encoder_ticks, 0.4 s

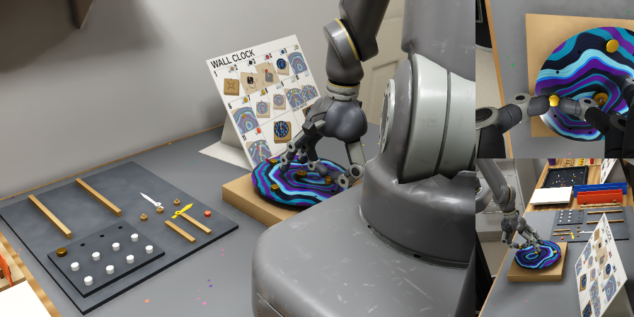R joints 51 26 15 130 -18 26 -38, 396 -245 98, 6 1 -100, 100 6 6, 10, tips 0 -19 158, 30 95 176, 0 15 160, -30 95 176. Torso joints 797. Base. Camera -107 379 529, 71 -55 -44, -62 -79 -1
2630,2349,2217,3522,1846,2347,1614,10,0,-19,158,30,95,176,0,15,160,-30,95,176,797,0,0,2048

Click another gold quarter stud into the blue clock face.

2640,2350,2211,3516,1838,2353,1598,0,0,-16,156,30,95,176,0,10,158,-30,94,176,797,0,0,2048
